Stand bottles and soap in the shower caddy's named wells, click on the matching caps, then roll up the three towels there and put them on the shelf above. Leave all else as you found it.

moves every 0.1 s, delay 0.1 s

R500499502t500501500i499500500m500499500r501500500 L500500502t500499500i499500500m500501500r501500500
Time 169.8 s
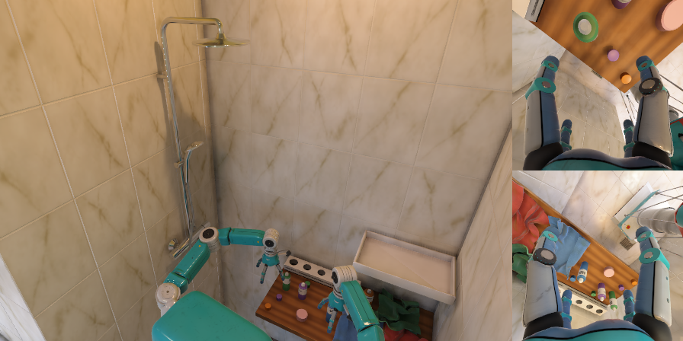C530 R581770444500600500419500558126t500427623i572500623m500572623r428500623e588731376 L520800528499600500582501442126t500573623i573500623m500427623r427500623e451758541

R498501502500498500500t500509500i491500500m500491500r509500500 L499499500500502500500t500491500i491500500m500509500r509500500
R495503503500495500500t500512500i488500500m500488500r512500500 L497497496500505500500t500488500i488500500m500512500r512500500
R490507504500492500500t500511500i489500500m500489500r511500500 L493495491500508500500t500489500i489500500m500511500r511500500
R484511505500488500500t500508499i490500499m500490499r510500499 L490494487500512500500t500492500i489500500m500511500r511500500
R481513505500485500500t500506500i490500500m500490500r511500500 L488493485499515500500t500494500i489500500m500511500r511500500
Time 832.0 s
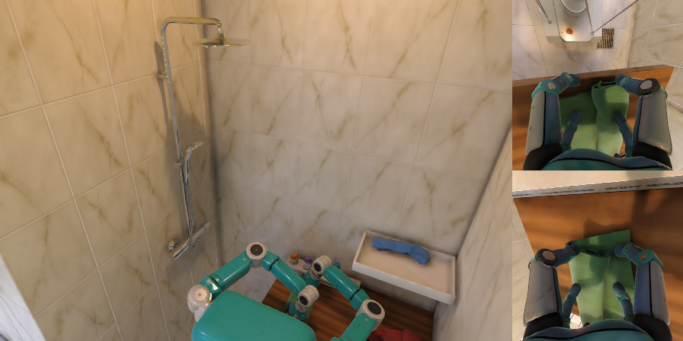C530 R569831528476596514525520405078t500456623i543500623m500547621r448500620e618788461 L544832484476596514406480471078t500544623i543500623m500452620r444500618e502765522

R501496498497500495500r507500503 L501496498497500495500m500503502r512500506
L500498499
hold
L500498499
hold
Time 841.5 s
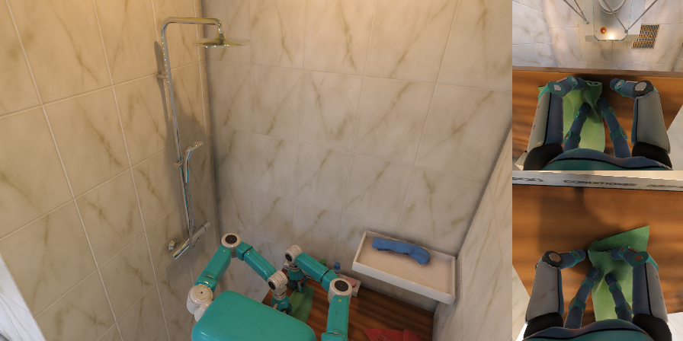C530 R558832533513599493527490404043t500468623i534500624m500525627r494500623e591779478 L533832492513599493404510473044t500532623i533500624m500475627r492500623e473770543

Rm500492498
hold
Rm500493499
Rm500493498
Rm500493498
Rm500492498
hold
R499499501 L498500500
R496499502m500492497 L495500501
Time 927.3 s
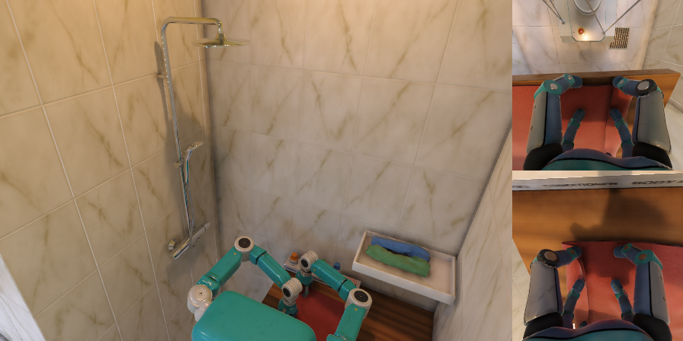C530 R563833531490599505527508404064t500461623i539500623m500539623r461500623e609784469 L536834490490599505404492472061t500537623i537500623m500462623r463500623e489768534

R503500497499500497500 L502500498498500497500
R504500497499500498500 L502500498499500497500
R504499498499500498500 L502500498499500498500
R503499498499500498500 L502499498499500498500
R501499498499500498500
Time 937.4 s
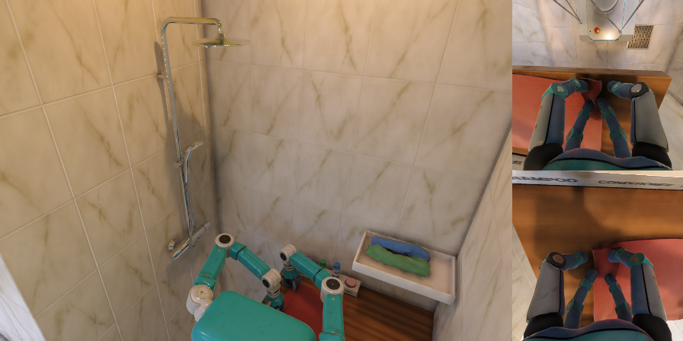C530 R551834537512599494527490404039t500472623i529500624m500525626r488500622e584779480 L526834497512599493404509472030t500528623i528500623m500484626r493500623e465773546

Rm500502499
Rm500502499r497500500
R500499499m500502499
Rm500502499r497500500
Rm500502499
R500500499500500499500m500502499r497500500
R500500499499500498500m500502499
R500500500499500498500m500502499r498500500
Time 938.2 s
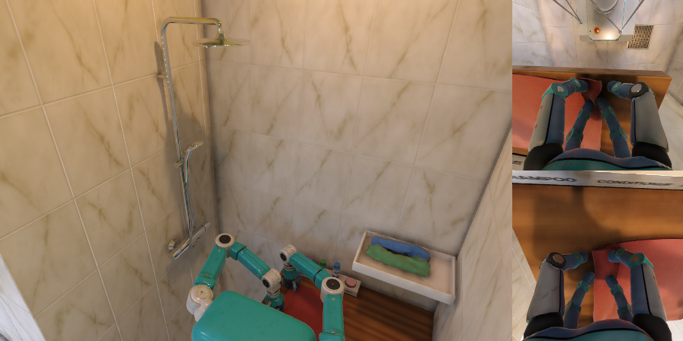C530 R552834537513599493527489404041t500472623i529500624m500527623r484500622e583779480 L526834497512599493404509472030t500528623i528500623m500484626r493500623e465773546

R500501500499500497500m500503500r497500500
hold
R500500500499500498500r497500500
Rr497500500
R500500499r496500500
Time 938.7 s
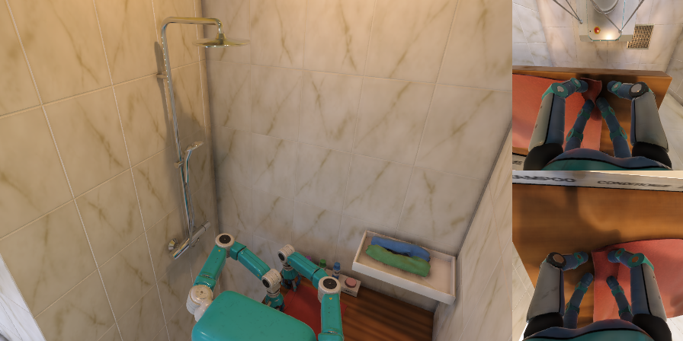C530 R552835537517598491526487404043t500473623i528500623m500529623r480500622e580779481 L526834497512599493404509472030t500528623i528500623m500484626r493500623e465773546

Rm500501500r496500500
Rr496500501
Rm500498500r502500500
Rr502500500
Rr502500500
Rm500498500r502500500
Rr502500500
Rm500498500r502500500
Rr502500500
Rr502500500
Rm500498500r502500500
Rr502500500
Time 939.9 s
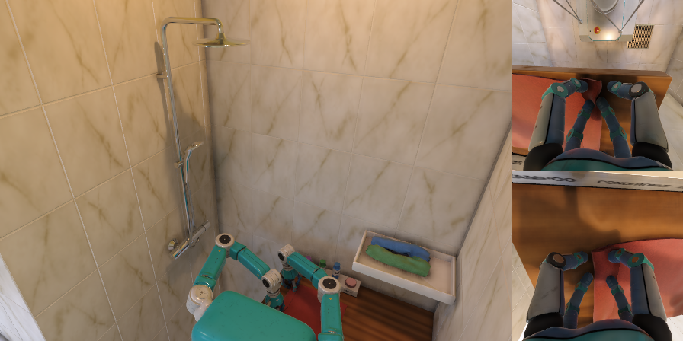C530 R552835537517598491526487404041t500472623i528500624m500527624r483500622e581779481 L526834497512599493404509472030t500528623i528500623m500484626r493500623e465773546

Rr503500500
Rm500498500
Rr503500500
hold
Rm500498500r503500500
hold
Rr503500500
Rm500498500
Rr503500500
hold
Rm500498500r503500500
hold
Rr503500500
Rm500498500
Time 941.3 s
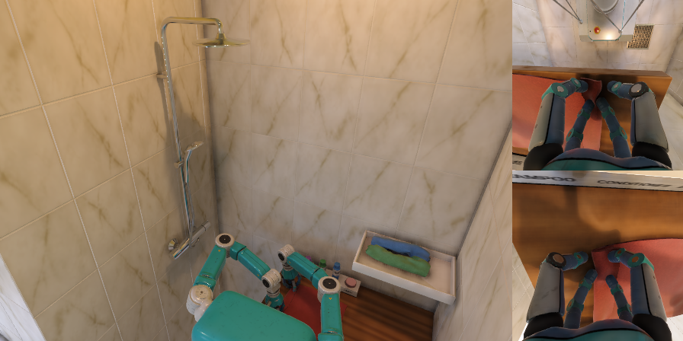C530 R552835537517598491526487404041t500472623i529500624m500527624r492500623e581779481 L526834497512599493404509472030t500528623i528500623m500484626r493500623e465773546

Rr503500499
Rr504500498
Rm500498500r504500498
R501500499499500499500r503500499
R501500499499500498500
R501500499499500497500m500498500
R501500499499500497500m500498500
R500500499498500497500m500498500
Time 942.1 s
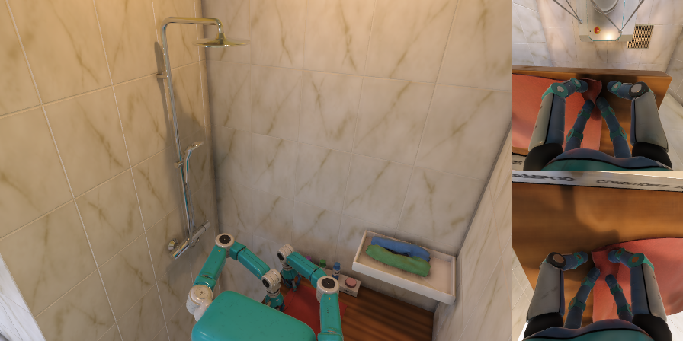C530 R552835537520597490526485405040t500472623i529500624m500526625r496500621e579778481 L526834497512599493404509472030t500528623i528500623m500484626r493500623e465773546

Rm500498500
R501500499499500498500m500498500
R501500499
Rm500498500
Rm500498500
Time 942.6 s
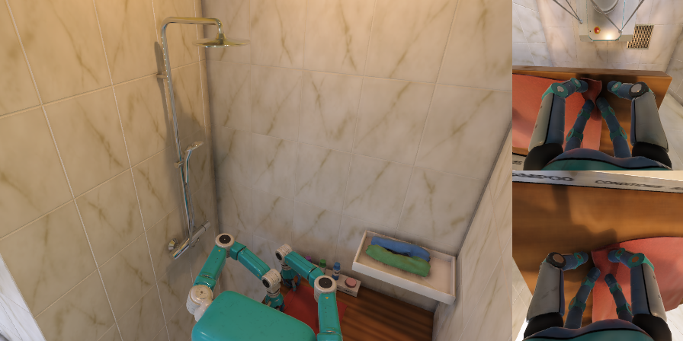C530 R552834537523597488525482405038t500473623i529500624m500524625r496500621e577778481 L526834497512599493404509472030t500528623i528500623m500484626r493500623e465773546

Rm500495499
Rm500498500
Rm500497500
hold
hold
Rm500497500
hold
hold
Rm500497500
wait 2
R499499500501500501500m500497500 L499499499
R499498500501500502500m500496500 L499498499
R499497500501500502500 L499497499
R498496499501499502500m500495499 L499497499
